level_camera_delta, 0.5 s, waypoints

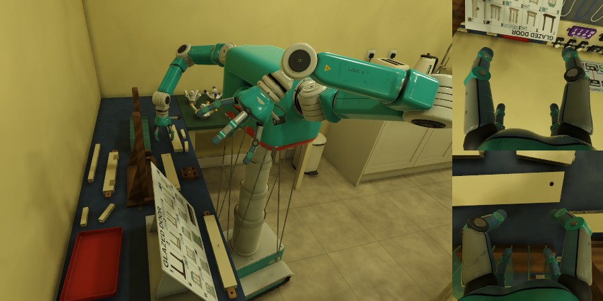R -284 752 1257, 1 100 0, -47 0 -88, 88, tips 0 -51 123, 50 0 123, 0 50 123, -50 0 123. L 17 297 512, -64 75 -16, 74 54 -41, 126, tips 0 73 123, 73 0 123, 0 -73 123, -73 0 123. Base. Camera 1585, 4 55 84, 100 -7 0

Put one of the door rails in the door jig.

R556498512501496500501t500500500i500500500m500500500r500500500 L500500500
